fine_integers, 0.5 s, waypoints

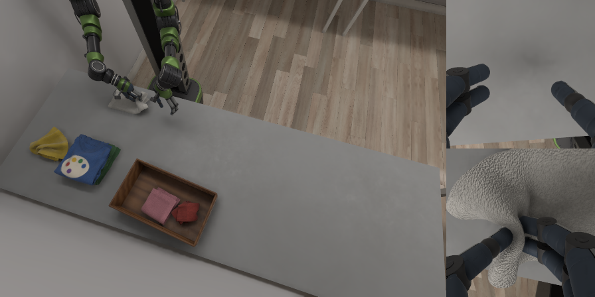R 394 93 824, -1 28 -96, 5 -96 -28, 3, tips 0 -15 146, 12 5 146, -12 5 146. L 441 310 905, 26 4 -96, -24 -96 -11, 60, tips 0 39 146, 12 -38 147, -12 -38 147. Base. Camera 894 734 1835, -33 -9 -94, -28 96 1
39445,9276,82424,-28581,-798,18,311,0,-1510,14562,1151,534,14594,-1152,489,14620,44115,30964,90492,-30130,3964,-3892,5969,0,3906,14563,1151,-3760,14698,-1152,-3786,14666,0,0,0

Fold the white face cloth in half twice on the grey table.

39605,6256,83757,-26013,-731,106,0,0,1160,13156,1152,-1431,13521,-1151,-1547,13527,44106,30940,90502,-30131,3963,-3892,6022,0,3934,14565,1152,-3796,14702,-1151,-3822,14670,-16,-5,0
